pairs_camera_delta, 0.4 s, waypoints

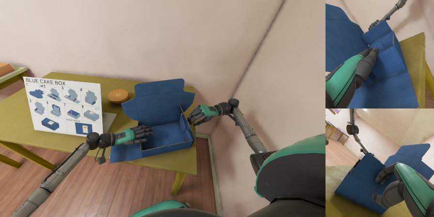R 161 77 629, -67 61 43, -72 -38 -58, 31, tips 15 24 124, 24 69 125, 6 71 126, -10 40 66, -21 39 59. L -122 190 632, 49 54 68, -78 63 7, 29, tips 51 -104 76, 27 -144 97, 4 -153 102, -18 -145 97, -40 -123 86. Base. Head -18 42. Camera 592, 2 -71 -70

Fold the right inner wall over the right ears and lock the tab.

R: position x=-25 y=+12 z=+3 rotation rx=-0.1 ry=+2.0 rz=+0.1 grip=+1 thumb thumb_x=+0 thumb_y=+0 thumb_z=+0 index index_x=+0 index_y=+1 index_z=+0 middle middle_x=+0 middle_y=+1 middle_z=+0 ring ring_x=+0 ring_y=+0 ring_z=+0 little little_x=+0 little_y=+0 little_z=+0 | L: position x=+0 y=+14 z=+7 rotation rx=-2.4 ry=-0.3 rz=+0.6 grip=+1 thumb thumb_x=-1 thumb_y=+0 thumb_z=+0 index index_x=+0 index_y=+1 index_z=+1 middle middle_x=+0 middle_y=+1 middle_z=+1 ring ring_x=+0 ring_y=+0 ring_z=+0 little little_x=-2 little_y=+4 little_z=+2 | base forward=+0 left=+0 turn_left=+0.0
